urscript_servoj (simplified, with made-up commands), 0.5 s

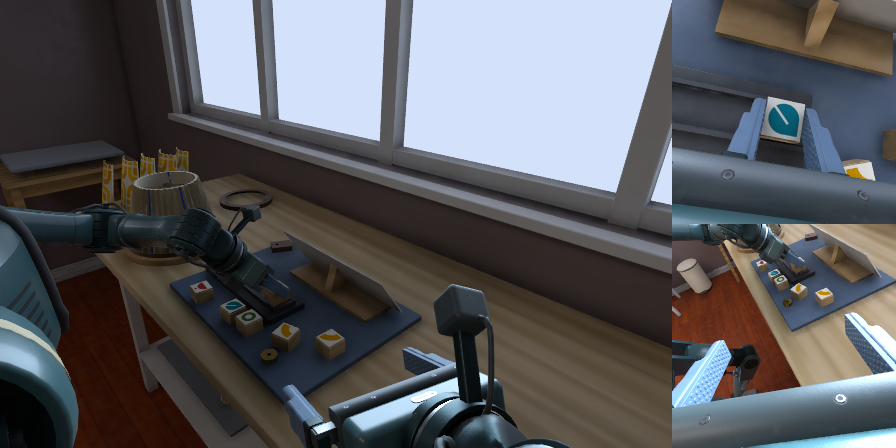R joints -13 58 43 119 -52 86 -46, 332 -307 224, 27 88 -40, 95 -31 -2, 110. L joints 60 29 -69 117 -152 94 72, 502 76 66, 66 -2 -75, -3 -100 1, 35. Torso joints 291. Base. Camera 128 -500 502, 62 67 -41, 74 -68 0
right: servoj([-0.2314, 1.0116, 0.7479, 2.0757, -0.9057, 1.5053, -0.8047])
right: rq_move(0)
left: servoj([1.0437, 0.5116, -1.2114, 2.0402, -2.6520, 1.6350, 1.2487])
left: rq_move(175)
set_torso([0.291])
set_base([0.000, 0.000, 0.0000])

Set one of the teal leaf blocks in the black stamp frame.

right: servoj([-0.2313, 1.0116, 0.7469, 2.0741, -0.9056, 1.5056, -0.8059])
left: servoj([1.0310, 0.4982, -1.2262, 2.0240, -2.6745, 1.6234, 1.2566])
left: rq_move(255)
set_base([0.000, 0.000, -0.0002])
